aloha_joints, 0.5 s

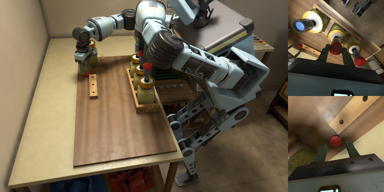R joints 122 26 -99 56 96 -83 61, 666 -244 55, 0 1 -100, 51 86 1, 57. L joints 143 6 -82 101 -69 97 -62, 377 -46 257, 7 2 -100, -34 94 0, 41. Torso joints 358. Base. Camera 595 833 735, -20 -74 -64, -97 22 5
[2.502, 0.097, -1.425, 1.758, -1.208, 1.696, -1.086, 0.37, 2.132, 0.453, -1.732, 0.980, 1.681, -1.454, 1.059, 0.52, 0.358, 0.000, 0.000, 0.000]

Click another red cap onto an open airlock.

[2.505, 0.101, -1.453, 1.771, -1.210, 1.667, -1.086, 0.24, 2.133, 0.453, -1.732, 0.978, 1.681, -1.454, 1.057, 0.52, 0.358, 0.000, 0.000, 0.000]
